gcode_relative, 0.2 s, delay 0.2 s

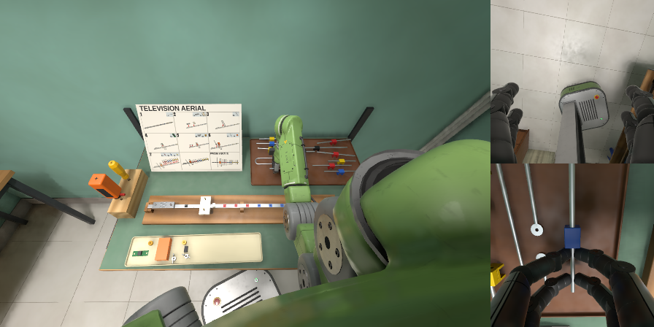R 463 -364 42, 1 -1 -100, -91 42 -1, 1, tips 19 -7 146, 18 9 146, -18 9 146, -18 -8 146. L 20 540 135, 0 0 -100, 96 -28 0, 126, tips 18 74 147, 18 -74 147, -18 -74 147, -18 74 147. Base. Head -25 55. Camera 97 -30 753, 52 -24 -82, -42 -91 0

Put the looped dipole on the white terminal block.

T1 G91 G1 X-5.0 Y0.8 Z-1.2 A0.0 B-0.1 C0.1 S0.0
T2 G91 G1 X-0.5 Y0.2 Z-0.1
